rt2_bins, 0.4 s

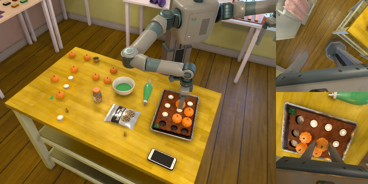R 565 -316 80, 0 0 -100, -87 49 0, 55. L 429 325 323, 0 0 -100, 0 -100 0, 128. Base. Camera 1334 -868 1075, -67 24 -71, 32 95 2

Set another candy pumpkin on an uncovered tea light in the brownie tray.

0 128 129 127 128 128 128 150 128 128 128 128 128 128 0 128 128 128
